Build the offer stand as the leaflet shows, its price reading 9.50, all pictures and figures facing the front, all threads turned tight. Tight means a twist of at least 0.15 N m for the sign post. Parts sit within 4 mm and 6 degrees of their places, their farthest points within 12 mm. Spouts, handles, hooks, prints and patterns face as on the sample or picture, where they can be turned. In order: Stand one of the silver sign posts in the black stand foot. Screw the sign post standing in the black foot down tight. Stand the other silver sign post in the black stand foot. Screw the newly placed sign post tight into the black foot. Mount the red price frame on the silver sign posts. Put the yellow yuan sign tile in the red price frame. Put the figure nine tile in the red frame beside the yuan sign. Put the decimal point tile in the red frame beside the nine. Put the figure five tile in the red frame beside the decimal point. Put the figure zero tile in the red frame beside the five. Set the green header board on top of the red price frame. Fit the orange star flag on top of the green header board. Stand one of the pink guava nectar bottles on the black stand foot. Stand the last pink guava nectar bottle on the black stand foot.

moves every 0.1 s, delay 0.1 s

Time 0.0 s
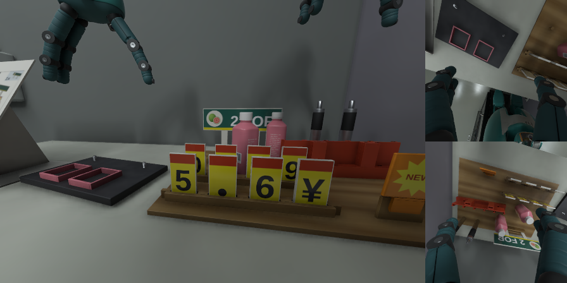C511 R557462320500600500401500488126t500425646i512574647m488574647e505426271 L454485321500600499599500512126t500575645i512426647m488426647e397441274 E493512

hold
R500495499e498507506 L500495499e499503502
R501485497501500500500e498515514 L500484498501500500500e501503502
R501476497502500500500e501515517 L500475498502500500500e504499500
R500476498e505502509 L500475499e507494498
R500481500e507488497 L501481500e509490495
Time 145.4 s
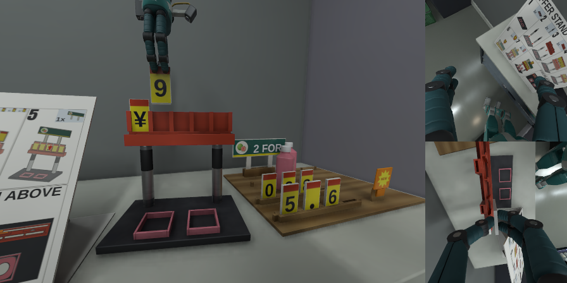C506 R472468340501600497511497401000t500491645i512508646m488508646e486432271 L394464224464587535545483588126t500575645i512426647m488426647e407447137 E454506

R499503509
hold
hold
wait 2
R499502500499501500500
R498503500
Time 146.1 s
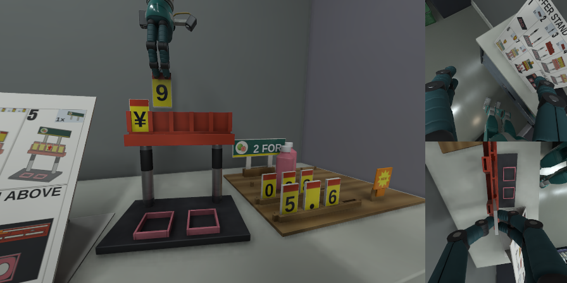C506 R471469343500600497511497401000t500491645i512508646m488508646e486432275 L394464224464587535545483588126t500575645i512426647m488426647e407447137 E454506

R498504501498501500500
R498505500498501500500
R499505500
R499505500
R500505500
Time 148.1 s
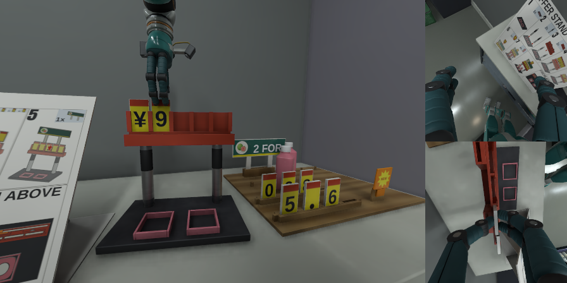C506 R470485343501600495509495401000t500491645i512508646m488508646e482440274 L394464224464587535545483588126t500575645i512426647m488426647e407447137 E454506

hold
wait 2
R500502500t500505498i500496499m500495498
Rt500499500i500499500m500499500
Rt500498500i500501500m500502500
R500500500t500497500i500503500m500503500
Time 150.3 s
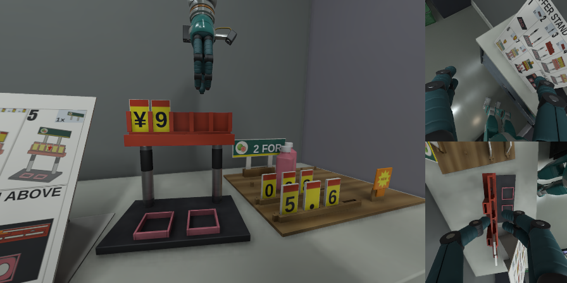C506 R499476344500600495512496401019t500481645i512517646m488518646e488430275 L394464224464587535545483588126t500575645i512426647m488426647e407447137 E454506

R559522499501496499500e508492509
R556529497501496499500e508493511
R552536496502497499500
R548541495502497499500
R544544494501496499500
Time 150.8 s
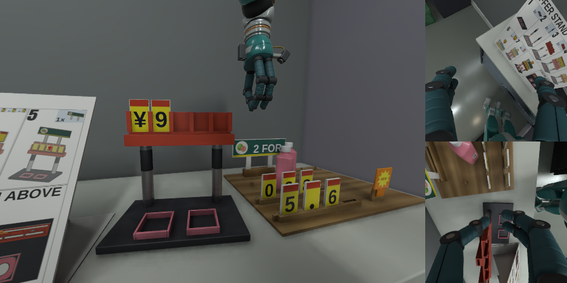C506 R530489343500600498519498402019t500481645i512517646m488518646e493424281 L394464224464587535545483588126t500575645i512426647m488426647e407447137 E454506

R542547492501496500500
R540547492501497500500
R538545492501498499500
R532538492e518503530
R526529493501499499500
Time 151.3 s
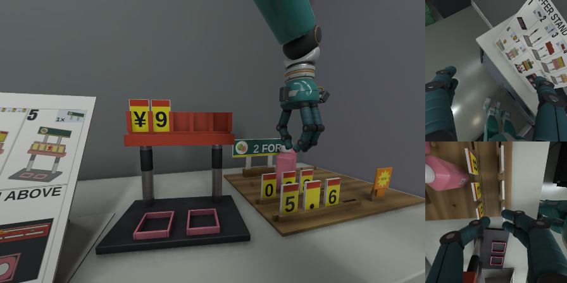C506 R553515339500600499525499403019t500481645i512517646m488518646e500426297 L394464224464587535545483588126t500575645i512426647m488426647e407447137 E454506

R518520495
R511514497500499500500
R505506499
hold
hold
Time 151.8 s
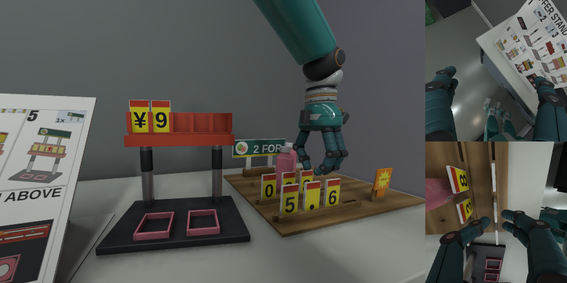C506 R562525337500600500526500404019t500481645i512517646m488518646e507427306 L394465224464587535545483588126t500575645i512426647m488426647e407448137 E454506

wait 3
R500500501
hold
R500500501
hold
hold
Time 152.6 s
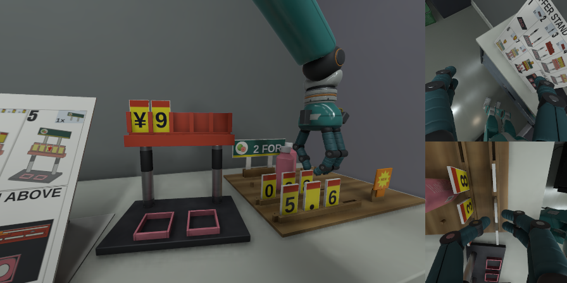C506 R562525337500600500526500403019t500481645i512517646m488518646e507427306 L394464224464587535545483588126t500575645i512426647m488426647e407448137 E454506

R500506500
R500512500
R500518499
R500520499
R501516500
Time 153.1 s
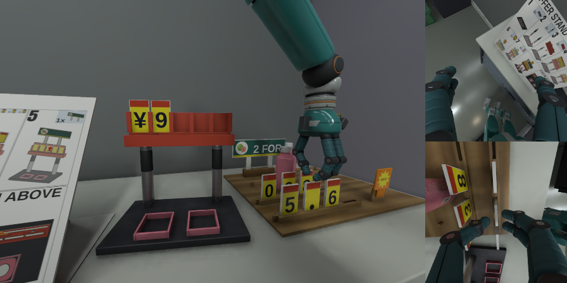C506 R561531337500600500526500403019t500481645i512517646m488518646e508430310 L394464224464587535545483588126t500575645i512426647m488426647e407448137 E454506

R501510500
R500505500
hold
hold
Rt500503500i500496500m500496500
hold
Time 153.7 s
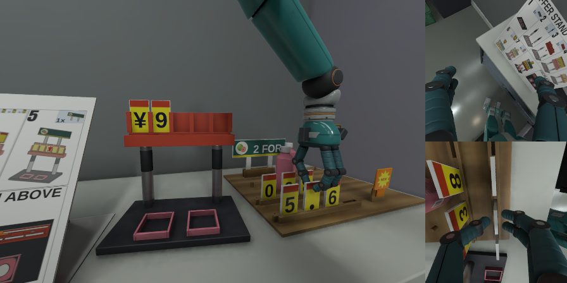C506 R562535337500600500526500404018t500482645i512517646m488517646e509431312 L394464224464587535545483588126t500575645i512426647m488426647e407448137 E454506

Rt500504500i500496500m500496500
Rt500504500i500496500m500496500
Ri500496500m500496500
Rt500503500i500496500m500496500
Rt500503500i500495500m500495500
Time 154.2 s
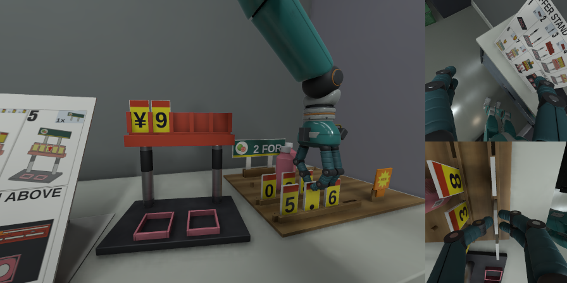C506 R562535337500600500526500404008t500487645i512511646m488512646e509431312 L394464224464587535545483588126t500575645i512426647m488426647e407448137 E454506

Rt500503501i500495500m500495500
Rt500504501i500495500m500495500
Rt500501500i500499500m500499500
Rt500505497i500496498m500497498
Rt500510494i500493496m500493496
Rt500512493i500490495m500491495
Rt500511495i500491496m500491496
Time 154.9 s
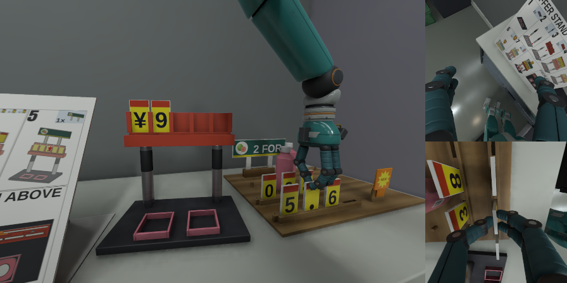C506 R562535337500600500526500404002t500489645i512507647m488508646e509431312 L394465224464587535545483588126t500575645i512426647m488426647e407448137 E454506

Rt500511495i500490496
hold
hold
R500491500
R499480501
R498466506
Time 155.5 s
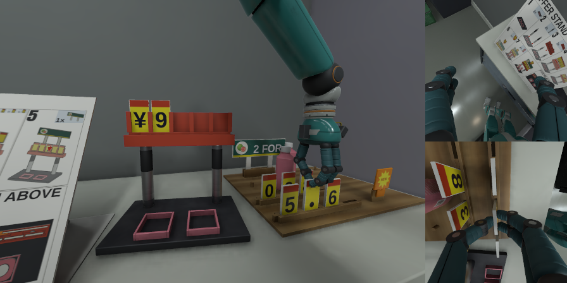C506 R561531337500600500526500403000t500490645i512507646m488507646e508429309 L394464224464587535545483588126t500575645i512426647m488426647e407448137 E454506

R495456511500501499500
R486448515499502499500
R476445514499502500500
R466446507499502500500
R458449498499503500500
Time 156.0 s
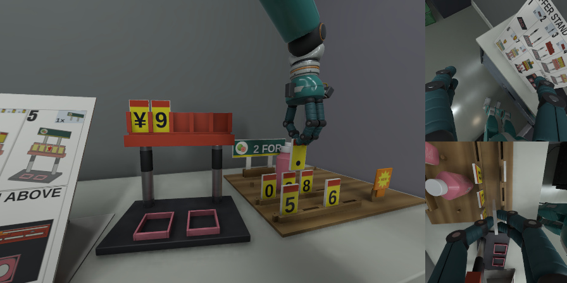C506 R552503343501600499523499403000t500490645i512507646m488508646e500424294 L394464224464587535545483588126t500575645i512426647m488426647e407448137 E454506

R453456490499503500500
R449461484499503501500
R446466481498504501500
R445468480498504500500e486506459
R443471481498503500500e489507463
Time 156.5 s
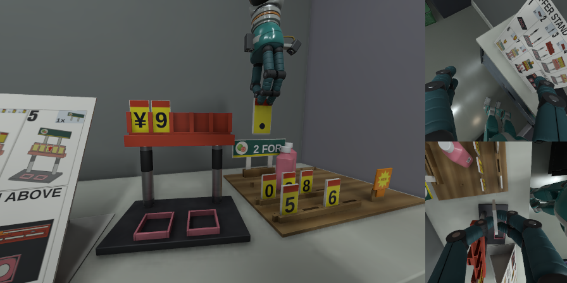C506 R524482335501600497516497401000t500490645i512507646m488508646e489426270 L394465224464587535545483588126t500575645i512426647m488426647e407448137 E454506

R441474484499503501500e491509471
R439476490499503501500e493508481
R439477497498502501500
R443480508498502501500
R451486519499502501500
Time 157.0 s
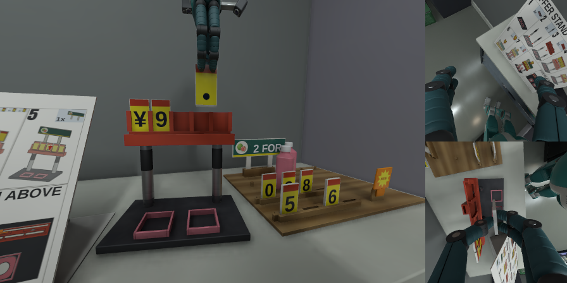C506 R495469330502600495512495401000t500490645i512507646m488508646e486429261 L394464224464587535545483588126t500575645i512426647m488426647e407447137 E454506

R469497528
R486506532
R495509527
R498507518
R500504509
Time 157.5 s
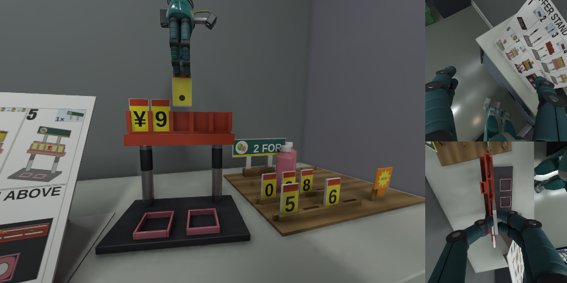C506 R483469344501600495510494401000t500490645i512507646m488508646e486432276 L394464224464587535545483588126t500575645i512426647m488426647e407447137 E454506

R500501503
hold
hold
R500501500
R499502499500502501500
R498503498500503501500
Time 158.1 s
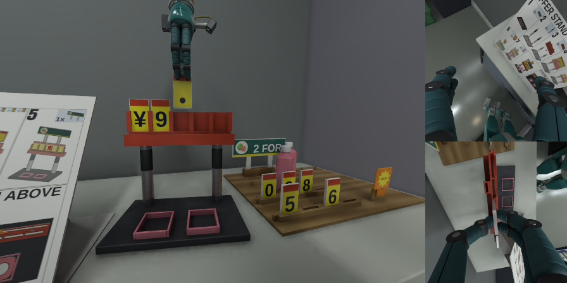C506 R483469345501600495510495401000t500490645i512507646m488508646e486432276 L394464224464587535545483588126t500575645i512426647m488426647e407447137 E454506

R498504498
R499505499501501500500
R500506500
R500506500
R500505500
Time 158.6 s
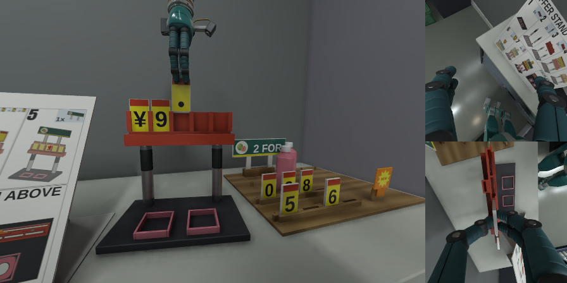C506 R482472344500600496507496400000t500490645i512507646m488508646e485433275 L394464224464587535545483588126t500575645i512426647m488426647e407447137 E454506

R500504500
hold
hold
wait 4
R500500499
hold
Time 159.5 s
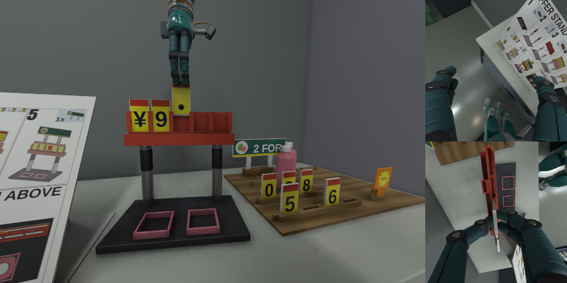C506 R482473344500600496507496400000t500490645i512507646m488508646e485434275 L394464224464587535545483588126t500575645i512426647m488426647e407447137 E454506

hold
hold
R500506500
R500513500
R500517500e497505498
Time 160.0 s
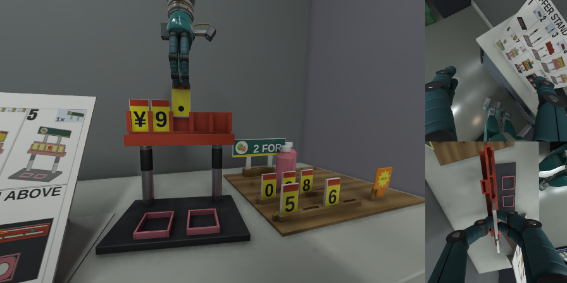C506 R482476344500600496507496400000t500490645i512507646m488508646e484435274 L394464224464587535545483588126t500575645i512426647m488426647e407447137 E454506

R500518500e497505498
R500517500e497505498
R500517500
R500510500
R500507500
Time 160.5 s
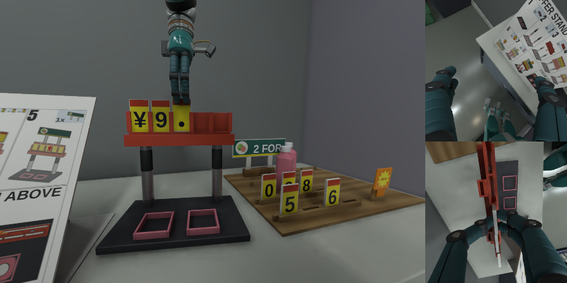C506 R482484344500600496507496400000t500490645i512507646m488508646e483438273 L394464224464587535545483588126t500575645i512426647m488426647e407447137 E454506

hold
hold
hold
hold
Rt500506498i500494498m500496499
R500501500t500501500i500499500m500499500
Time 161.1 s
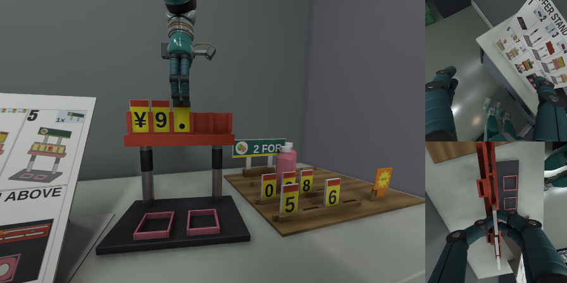C506 R482485344500600496507496400000t500490644i512507646m488508646e482439273 L394464224464587535545483588126t500575645i512426647m488426647e407448137 E454506

Rt500499500i500501500m500501500
R500500500t500497500i500503500m500503500
R500493500t500496500i500504500m500504500
R500485501t500494500i500508500m500507500
R501482501
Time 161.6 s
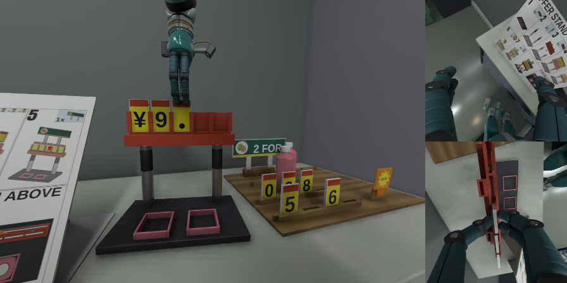C506 R482482344500600496507496400009t500485645i512511647m488512646e483437273 L394464224464587535545483588126t500575645i512426647m488426647e407447137 E454506

R501486500t500498500
R500492500
hold
Rm500501500
hold
R501500500t500498500i500501500m500502500
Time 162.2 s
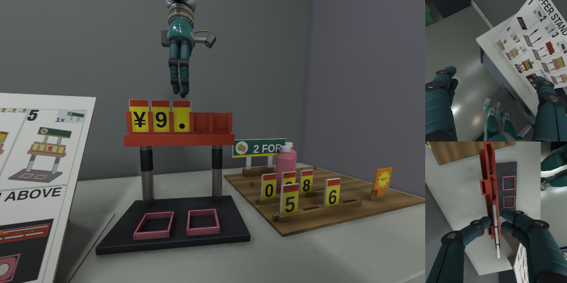C506 R482478344500600496507496400016t500483645i512516647m488516646e484436274 L394464224464587535545483588126t500575645i512426647m488426647e407447137 E454506

R508498501m500501500
R519495501500500501500
R534494501500499502500i500501500
R547494501500498503500
R556499500500497504500
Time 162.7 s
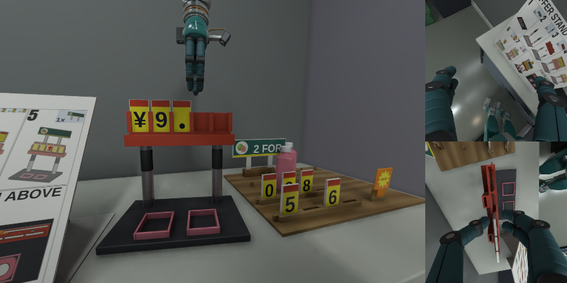C506 R493476344498600496508496400019t500481645i512517647m488517646e486433274 L394464224464587535545483588126t500575645i512426647m488426647e407447137 E454506

R560506498500496505500e515480506
R557516497500496505500e515482509
R555526495500496505500e515486515
R548537493500496505500e512493519
R541542492500496505500e512495521
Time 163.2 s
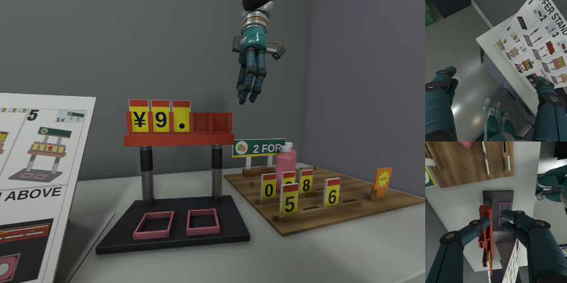C506 R526487342486599495517497401019t500481645i512518647m488517646e495423282 L394464224464587535545483588126t500575645i512426647m488426647e407447137 E454506

R536549490500496505500e513498526
R532552489500496505500e514502531
R528551489500496504500e515505533
R525548489500497503500e516508534
R521540490500498502500e517507530
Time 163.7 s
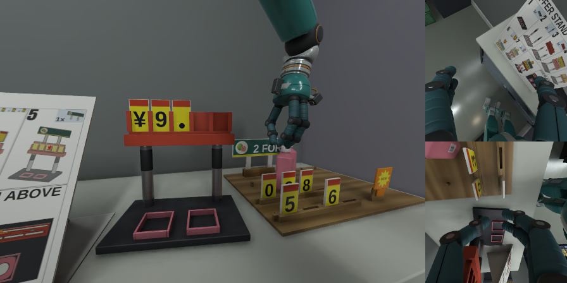C506 R541512337477597494523499403019t500481645i512518647m488517646e502424296 L394464224464586535545483588126t500575645i512426647m488426647e407448137 E454506

R518533491500498501500e515510527
R512520495
R508513497500500501500
R504507498
hold
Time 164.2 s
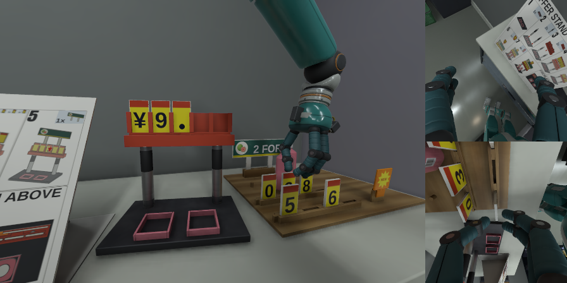C506 R549526333474596493525500403019t500481645i512518647m488517646e509427309 L394465224464587535545483588126t500575645i512426647m488426647e407448137 E454506

hold
hold
R498505500
R497511500500499499500
R496517500
